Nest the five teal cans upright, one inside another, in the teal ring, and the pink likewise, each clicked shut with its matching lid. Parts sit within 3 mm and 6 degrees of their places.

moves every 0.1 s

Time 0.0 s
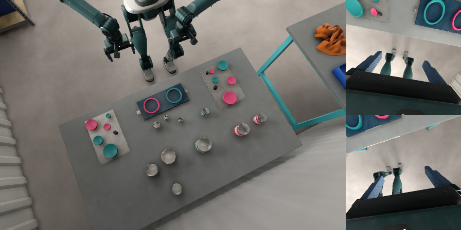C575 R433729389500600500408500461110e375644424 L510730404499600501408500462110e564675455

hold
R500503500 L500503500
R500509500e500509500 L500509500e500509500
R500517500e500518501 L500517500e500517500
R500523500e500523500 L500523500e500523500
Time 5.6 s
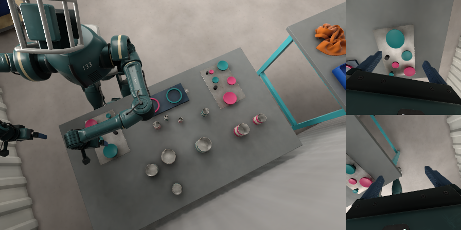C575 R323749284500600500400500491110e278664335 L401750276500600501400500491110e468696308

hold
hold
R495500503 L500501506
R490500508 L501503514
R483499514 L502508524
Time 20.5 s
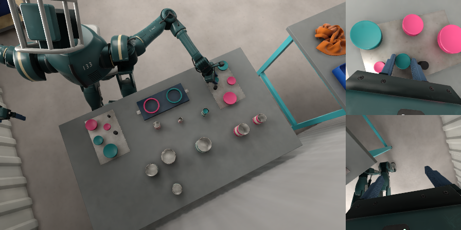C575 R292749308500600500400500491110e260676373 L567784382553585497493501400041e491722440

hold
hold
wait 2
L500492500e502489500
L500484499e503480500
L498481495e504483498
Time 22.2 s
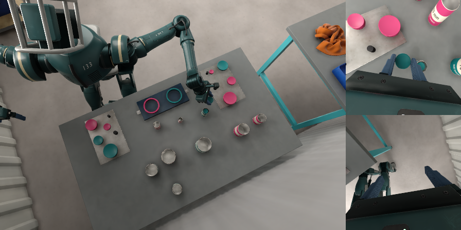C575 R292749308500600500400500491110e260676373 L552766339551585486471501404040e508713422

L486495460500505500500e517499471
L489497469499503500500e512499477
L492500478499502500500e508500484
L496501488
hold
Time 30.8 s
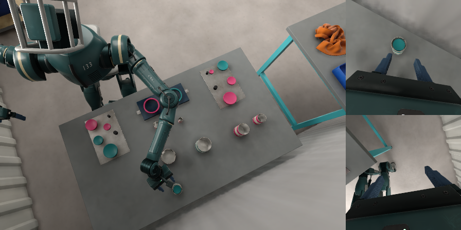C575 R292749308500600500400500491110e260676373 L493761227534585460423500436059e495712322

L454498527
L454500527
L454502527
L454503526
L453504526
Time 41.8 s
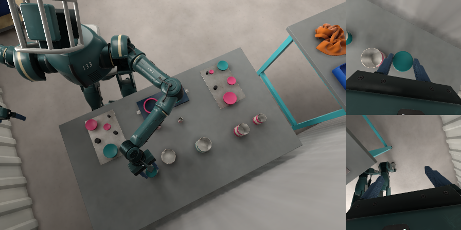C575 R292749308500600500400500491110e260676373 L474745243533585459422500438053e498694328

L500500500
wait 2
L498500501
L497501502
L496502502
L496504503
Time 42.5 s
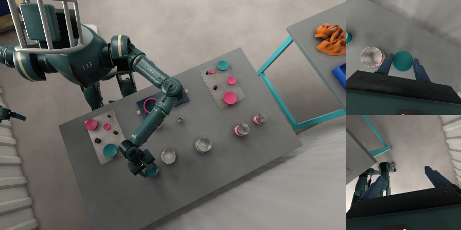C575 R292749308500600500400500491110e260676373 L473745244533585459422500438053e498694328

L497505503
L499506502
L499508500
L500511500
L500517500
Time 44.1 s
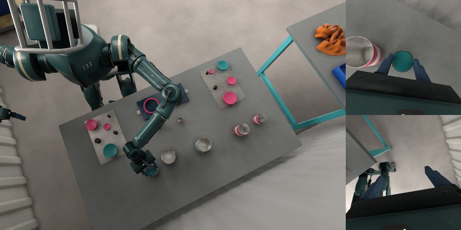C575 R292749308500600500400500491110e260676373 L472765245533585459422500438058e498703326

hold
hold
hold
hold
L502492503
L505484507
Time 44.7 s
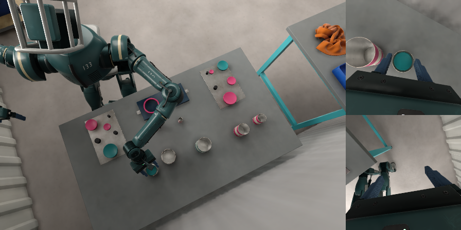C575 R292749308500600500400500491110e260676373 L472763245533585459422500438060e499702326

L512481517501498501500e512490515
L519484529502495501521e518491523
L525489538502493502500e523496531
L529493542502492502500e525499537
L531496545503491502500
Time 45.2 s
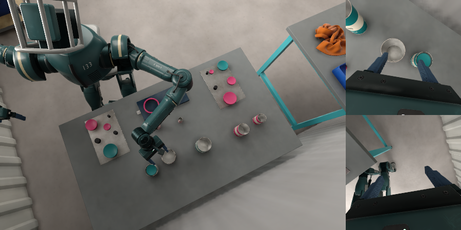C575 R292749308500600500400500491110e260676373 L483756261534587464428500431080e509699341

L531498546503490503500
L531500546503489503500
L531501546503488503500
L530503546503487504500
L530503546504487504500
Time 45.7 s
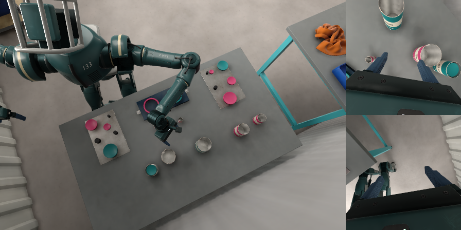C575 R292749308500600500400500491110e260676373 L502756289535591477446500416081e519704365

L531503546504486504500
L531504546503486505500
L530505546502486505500
L530505546502485505500
L529505546503485505500e494519543
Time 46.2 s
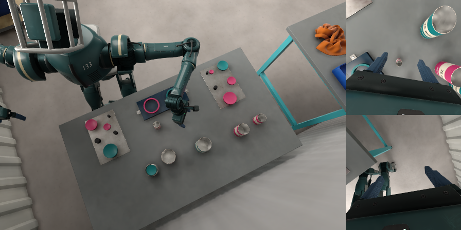C575 R292749308500600500400500491110e260676373 L518758315530595490471500404081e520713390

L529505545502485505500e491520541
L529506544502486505500e489519538
L529506545501486505500e486517535
L529506545501485505500
L529507545501485505500e485506531
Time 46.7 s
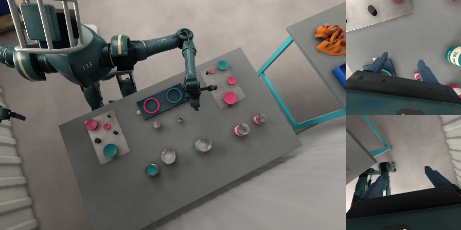C575 R292749308500600500400500491110e260676373 L534761340522598499498500400081e513723411

L529507545501486505500e485501530
L529507545500486505500e486495526
L529506544499486505500e487495522
L529506543499487505500e488499518
L529507543499488504500e490503513
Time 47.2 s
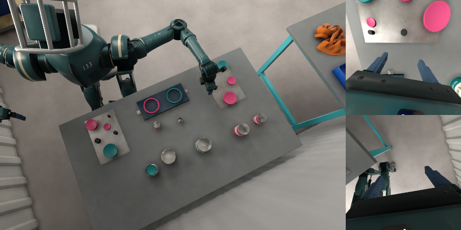C575 R292749308500600500400500491110e260676373 L550765364511599503524500403081e506723425

L529508544499488504500e491503511
L529508543499488504500e493503508
L529508543499489503500e496501505
L529509543499490503500e497501503
L528509543499491503500e501499499
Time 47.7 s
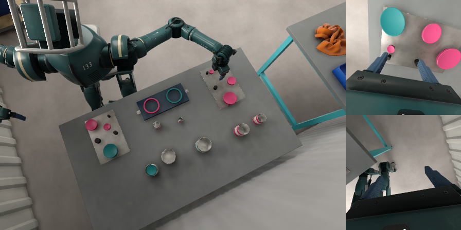C575 R292749308500600500400500491110e260676373 L565769386504600502542500409081e502724429

L528509541499492502500e504498496
L527510539499493501500e506497494
L521509530500495501500e506499492
L514508520500497501500
L507505509
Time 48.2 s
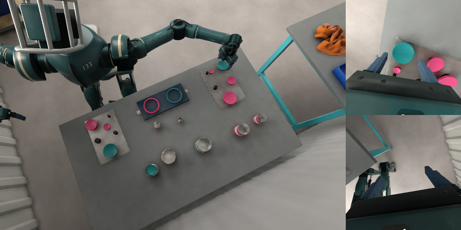C575 R292749308500600500400500491110e260676373 L577774405499600499553500415081e505723425

hold
hold
L501504500
L501509500
L501512499
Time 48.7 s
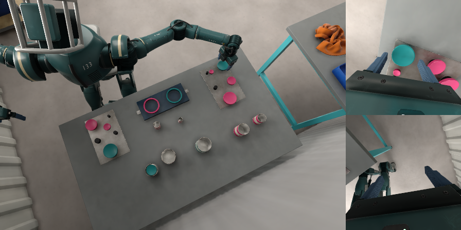C575 R292749308500600500400500491110e260676373 L578777405500600500552500415081e505724425

L500513500
L500510500
L500506500
hold
hold
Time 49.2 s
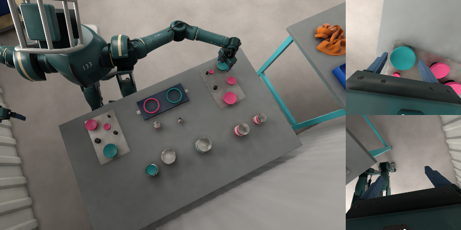C575 R292749308500600500400500491110e260676373 L578781405500600500552500415081e505725425

L500500500500500500460
L500500500500500500460
L500500500500500500460
L500500500500500500460
L500500500500500500490
L500500500500500500490
L500500500500500500490
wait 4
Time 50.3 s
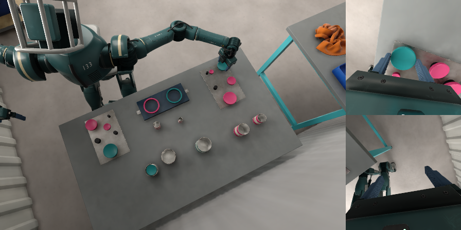C575 R292749308500600500400500491110e260676373 L578781405500600500552500415066e505725425

L498492497
L495484492
L488483482
L481485472e495502506
L476487463e496505504
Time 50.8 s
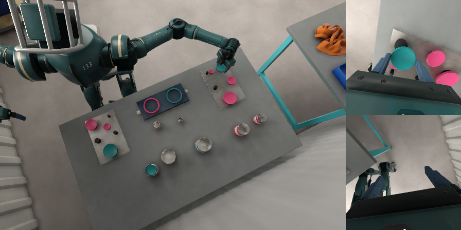C575 R292749308500600500400500491110e260676373 L574775399500600500552500415066e504724427

L472488458e498503502
L470489455e501500499
L470490454e503500496
L469491453e506496493
L470492454e508489492
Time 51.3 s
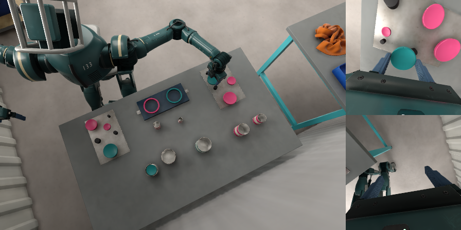C575 R292749308500600500400500491110e260676373 L557768373500600500552500415066e504724426

L469493454e511491487
L469494454
L470494455
L470494454
L470494453e515494473
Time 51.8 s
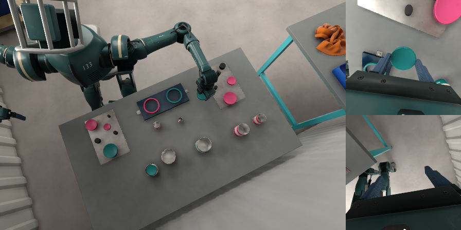C575 R292749308500600500400500491110e260676373 L540765348500600500552500415066e511719416

L470494454e515496468
L469494454
L469494454
L469495455500501500500
L470496455
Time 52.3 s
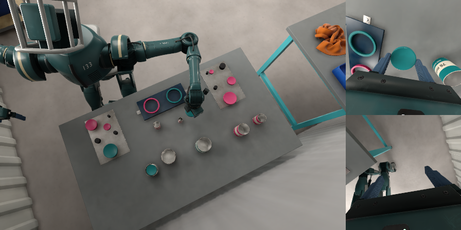C575 R292749308500600500400500491110e260676373 L524762325500600501552500415066e519714396

L470496454
L470496454
L469495454
L470496455
L470497455e492487451
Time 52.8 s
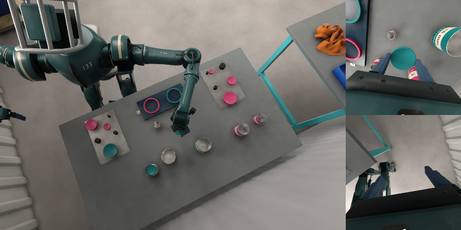C575 R292749308500600500400500491110e260676373 L506759297500600501552501414066e520708370

L469497454
L469496454
L469498454
L470498454
L469499454
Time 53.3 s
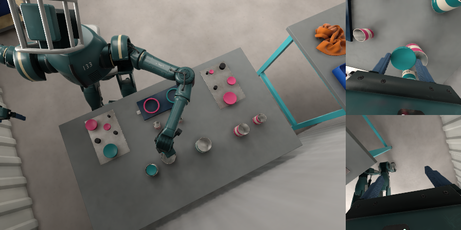C575 R292749308500600500400500491110e260676373 L490758274500600501552501414066e511703342

L471500457
L473502460
L480505469
L487507479
L494504489
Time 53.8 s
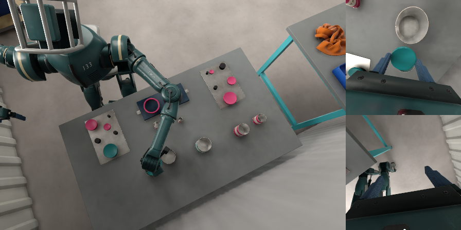C575 R292749308500600500400500491110e260676373 L476760253500600501552501414066e497703324

hold
hold
hold
hold
hold
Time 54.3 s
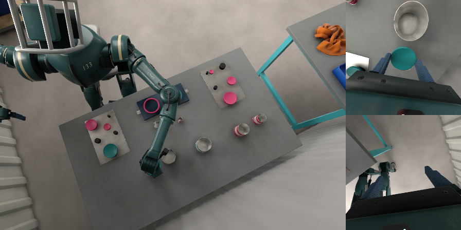C575 R292749308500600500400500491110e260676373 L475760252500600501552501414066e496703324

L497501496
L493503491
L491505488
L491505488
L493505491
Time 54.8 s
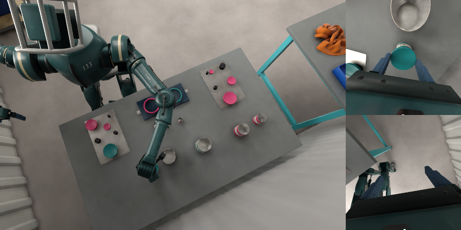C575 R292749308500600500400500491110e260676373 L472762247500600501552501414066e491705319

L496506495
L499508498
L500509499
L500509500
L500509500
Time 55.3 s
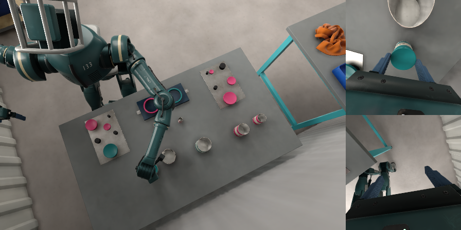C575 R292749308500600500400500491110e260676373 L471767246500600501552501414066e490707318

L501510501
L501513502501500500500
L501517502e499502499
L501520503e500505499
L501519503e500507499
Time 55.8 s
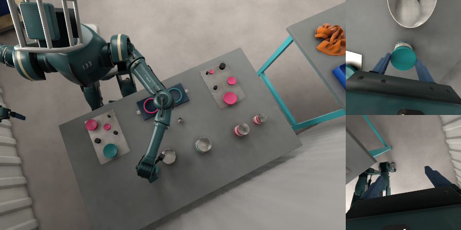C575 R292749308500600500400500491110e260675373 L471768246500600499552500415066e490706318

hold
hold
hold
L501508501
L500499500500500500500
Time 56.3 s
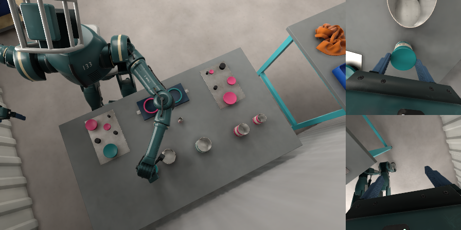C575 R292749308500600500400500491110e260676373 L471768246499600500552500415066e490706318

L500491500
L501480501
L503466502
L507457503
L515453507
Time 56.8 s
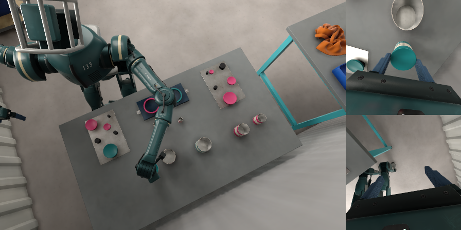C575 R292749308500600500400500491110e260676373 L472754246500600499552500415066e491701320

L523455512
L532461516
L538470519
L542480521
L546486523
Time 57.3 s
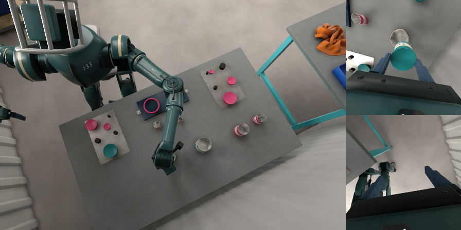C575 R292749308500600500400500491110e260676373 L493735257499600499552500414066e500694329

L548493524
L548499524501501500500
L548503524
L548506524e515504522
L548508524e513504521
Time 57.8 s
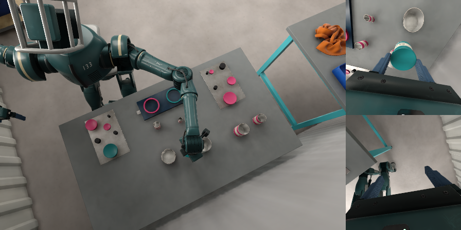C575 R292749308500600500400500491110e260676373 L517735269499600500551500414066e509696342

L548508524e510503518
L547508523
L542508521
L533508517
L523507512
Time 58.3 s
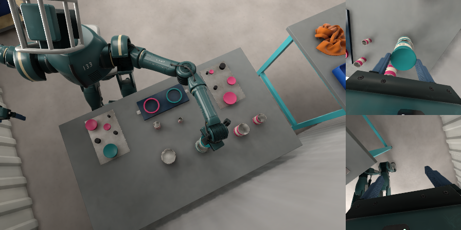C575 R292749308500600500400500491110e260676373 L541739281499600500551500414066e513698349

L511504506
L503501501
hold
hold
L498500498
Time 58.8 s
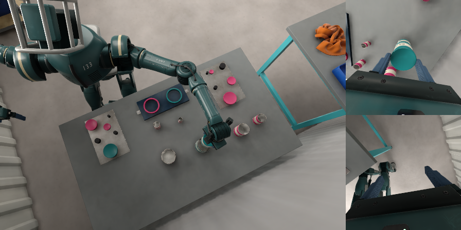C575 R292749308500600500400500491110e260676373 L544740282499600500551500414066e514699350

L496501495
L494502493
L494503493
L496505495
L498506497
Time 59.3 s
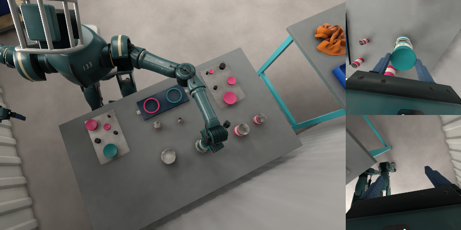C575 R292749308500600500400500491110e260676373 L541742279499600500551500414066e513699348

L499507499
L499510500
L500515500
L501519500
L500522500
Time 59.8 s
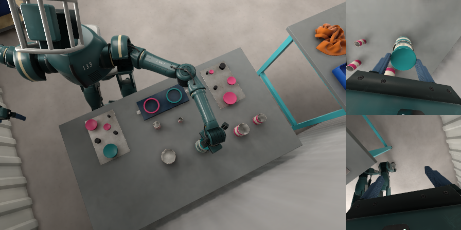C575 R292749308500600500400500491110e260676373 L541749279499600500551500414066e513702348

L500525500
L500526500
L500525500
L500519500
L500512500
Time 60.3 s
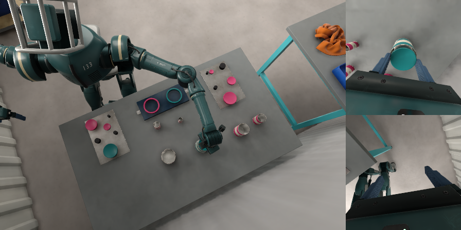C575 R292749308500600500400500491110e260676373 L541762279499600500551500414066e514706349

L500506500
hold
hold
L500500500500500500510
L500500500500500500507
hold
